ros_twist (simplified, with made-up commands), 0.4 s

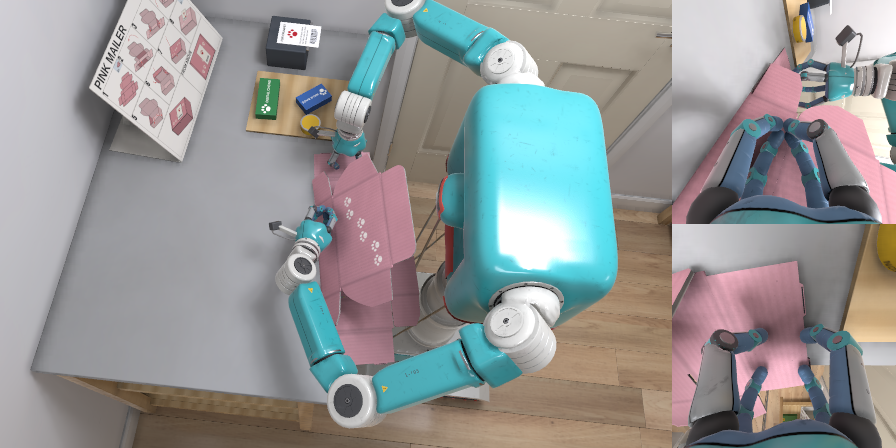R 353 -230 866, 0 1 -100, -71 -71 0, 52, tips 0 -32 123, 32 0 123, 0 33 123, -38 0 124. L 394 -45 916, -19 -90 -40, 50 -44 74, 4, tips 0 8 123, 11 0 124, 0 -9 123, -10 0 124. Base. Camera 365 531 2115, 0 -42 -91, -99 -10 5

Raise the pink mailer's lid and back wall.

right_twist: {linear: {x: -0.001, y: 0.001, z: -0.018}, angular: {x: 0.00, y: 0.00, z: 0.00}}
right_gripper: {position: 0.051}
right_thumb: {thumb_x: 0.000, thumb_y: 0.000, thumb_z: 0.000}
right_index: {index_x: 0.000, index_y: 0.000, index_z: 0.000}
right_middle: {middle_x: 0.000, middle_y: 0.000, middle_z: 0.000}
right_ring: {ring_x: 0.010, ring_y: 0.000, ring_z: -0.001}
left_twist: {linear: {x: 0.031, y: 0.007, z: 0.009}, angular: {x: -0.03, y: 0.00, z: 0.17}}
left_gripper: {position: 0.004}
left_thumb: {thumb_x: 0.000, thumb_y: 0.000, thumb_z: 0.000}
left_index: {index_x: -0.003, index_y: 0.000, index_z: -0.002}
left_middle: {middle_x: 0.000, middle_y: 0.003, middle_z: -0.001}
left_ring: {ring_x: 0.003, ring_y: 0.000, ring_z: -0.002}
cmd_vel: {linear: {x: 0.000, y: 0.000}, angular: {z: 0.000}}
